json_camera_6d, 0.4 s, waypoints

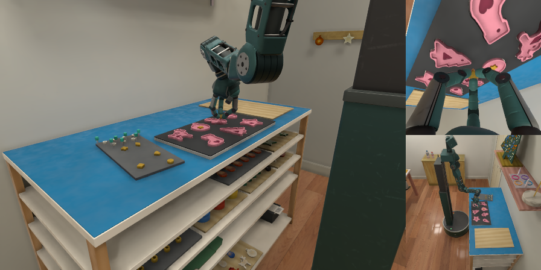R 68 -79 926, -10 75 65, -88 -38 30, 11, tips 0 -14 152, 11 7 153, -12 7 152. Base. Camera 1115, -1 -94 -34
{"arm": {"position": [0.068, -0.079, 0.926], "rotation": [-0.471, 0.537, -0.700, -0.876, -0.378, 0.300], "gripper": 0.011, "thumb": [0.000, -0.014, 0.152], "index": [0.011, 0.007, 0.153], "middle": [-0.012, 0.007, 0.152]}, "base": [0.000, 0.000, 0.000]}

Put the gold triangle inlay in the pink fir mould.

{"arm": {"position": [0.129, -0.051, 0.945], "rotation": [-0.292, 0.409, -0.864, -0.956, -0.128, 0.263], "gripper": 0.000, "thumb": [0.000, -0.012, 0.151], "index": [0.008, 0.005, 0.151], "middle": [-0.009, 0.004, 0.151]}, "base": [0.000, 0.000, 0.000]}
